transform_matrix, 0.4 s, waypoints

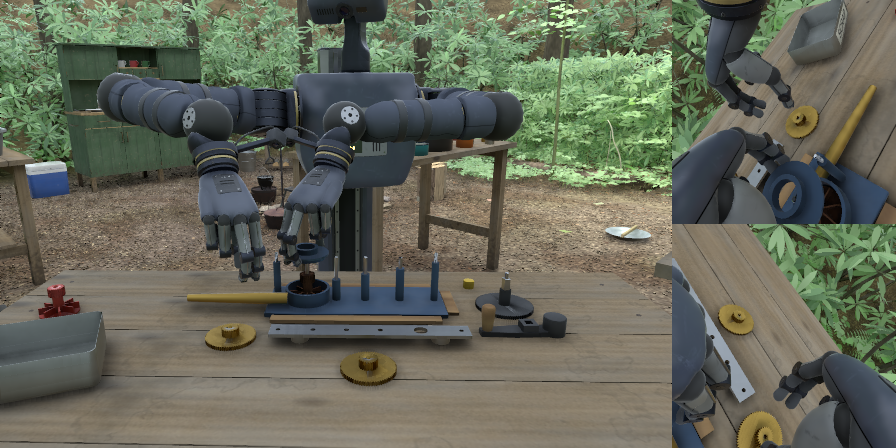R 608 -286 105, 0 0 -100, 97 26 0, 39, tips 15 20 125, 24 74 126, 6 74 125, -9 40 66, -21 39 60. L 528 -186 96, -1 0 -100, -77 64 0, 68, tips 15 -5 124, 23 -88 125, 6 -88 125, -10 -42 56, -22 -41 51. Base. Camera 1305 -274 360, -95 17 -27, 18 98 -1
right matrix: -0.255 0.967 -0.004 0.608 0.967 0.255 0.000 -0.286 0.001 -0.004 -1.000 0.105; gripper: 0.039; thumb: 0.015 0.020 0.125; index: 0.024 0.074 0.126; middle: 0.006 0.074 0.125; ring: -0.009 0.040 0.066; little: -0.021 0.039 0.060
left matrix: -0.635 -0.772 -0.005 0.528 -0.772 0.635 -0.001 -0.186 0.004 0.003 -1.000 0.096; gripper: 0.068; thumb: 0.015 -0.005 0.124; index: 0.023 -0.088 0.125; middle: 0.006 -0.088 0.125; ring: -0.010 -0.042 0.056; little: -0.022 -0.041 0.051
base: 0.000 0.000 0.000

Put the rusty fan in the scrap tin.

right matrix: -0.255 0.967 -0.004 0.604 0.967 0.255 0.000 -0.281 0.001 -0.004 -1.000 0.105; thumb: 0.015 0.019 0.125; ring: -0.010 0.040 0.066
left matrix: -0.636 -0.772 -0.006 0.518 -0.772 0.636 -0.001 -0.156 0.005 0.004 -1.000 0.124; gripper: 0.053; thumb: 0.016 -0.016 0.124; index: 0.023 -0.083 0.125; middle: 0.006 -0.085 0.125; ring: -0.010 -0.044 0.055; little: -0.022 -0.042 0.051
